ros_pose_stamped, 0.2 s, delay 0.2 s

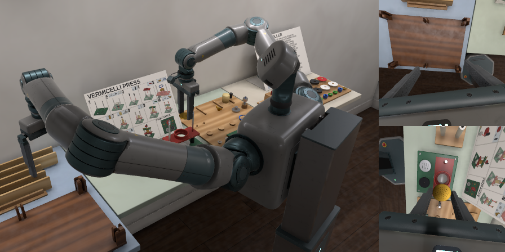R 545 -140 183, -1 -1 -100, 97 -23 -1, 53. L 501 521 340, 0 0 -100, 0 -100 0, 128. Base. Camera -373 969 1080, 52 -65 -56, -77 -64 3
right_pose: {position: {x: 0.5449, y: -0.1395, z: 0.1830}, orientation: {x: 0.784, y: 0.620, z: -0.007, w: 0.001}}
right_gripper: {position: 0.0529}
left_pose: {position: {x: 0.5011, y: 0.5209, z: 0.3399}, orientation: {x: 1.000, y: 0.000, z: -0.001, w: 0.001}}
left_gripper: {position: 0.1280}
base: {forward: 0.0000, left: 0.0000, turn_left: 0.000}

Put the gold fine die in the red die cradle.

right_pose: {position: {x: 0.5482, y: -0.1192, z: 0.1218}, orientation: {x: 0.784, y: 0.621, z: -0.003, w: 0.000}}
right_gripper: {position: 0.0470}
left_pose: {position: {x: 0.5010, y: 0.5199, z: 0.3404}, orientation: {x: 1.000, y: 0.000, z: -0.001, w: 0.001}}
